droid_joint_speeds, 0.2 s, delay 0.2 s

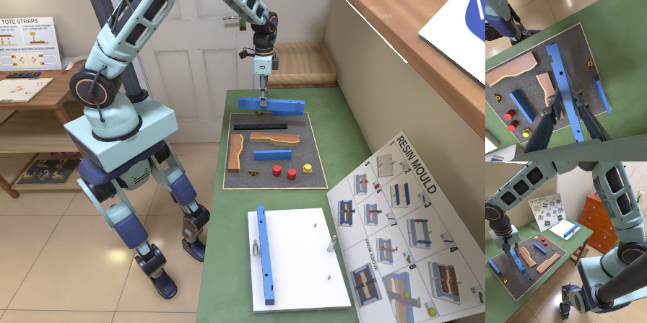R joints -46 43 34 94 -29 51 62, 208 503 154, 0 1 -100, -50 87 1, 20. Torso joints 406. Base. Camera 765 -233 709, -49 52 -70, 76 65 -4

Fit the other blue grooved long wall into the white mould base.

[0.35, -0.14, -0.17, 0.16, 0.13, -0.12, 0.05, 0.93, 0.000, 0.000, 0.000, 0.00]
